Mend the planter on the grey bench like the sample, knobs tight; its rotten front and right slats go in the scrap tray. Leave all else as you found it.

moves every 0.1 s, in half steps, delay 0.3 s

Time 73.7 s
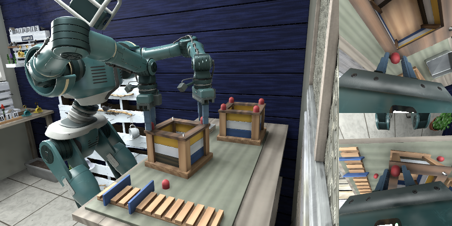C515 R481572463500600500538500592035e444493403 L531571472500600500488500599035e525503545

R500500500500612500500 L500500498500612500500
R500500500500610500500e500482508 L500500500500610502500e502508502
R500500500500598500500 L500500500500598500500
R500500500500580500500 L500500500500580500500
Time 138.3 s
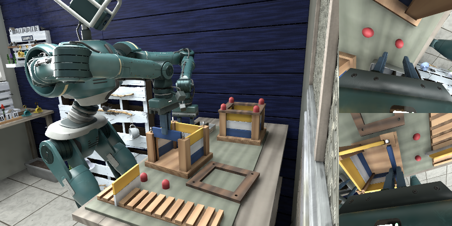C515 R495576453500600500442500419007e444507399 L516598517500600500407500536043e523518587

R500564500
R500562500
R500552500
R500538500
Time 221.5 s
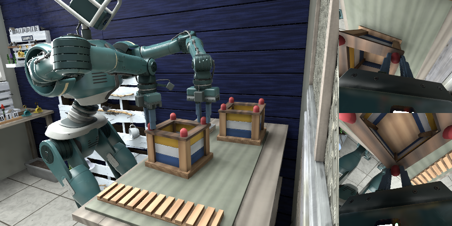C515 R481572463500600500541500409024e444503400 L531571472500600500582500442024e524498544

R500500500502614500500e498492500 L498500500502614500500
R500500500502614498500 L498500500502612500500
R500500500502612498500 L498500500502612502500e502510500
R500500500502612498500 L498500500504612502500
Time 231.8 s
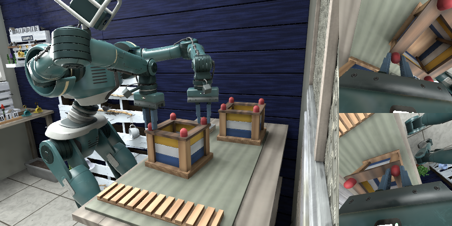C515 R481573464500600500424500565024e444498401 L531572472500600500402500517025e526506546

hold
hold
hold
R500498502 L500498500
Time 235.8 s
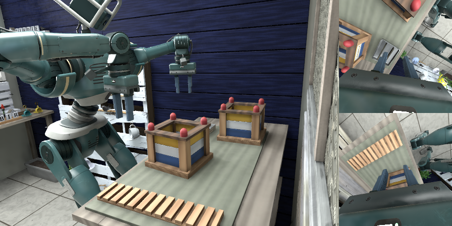C515 R465552428500600500427500568043e404496385 L516552523500600500403500522043e517500598

done
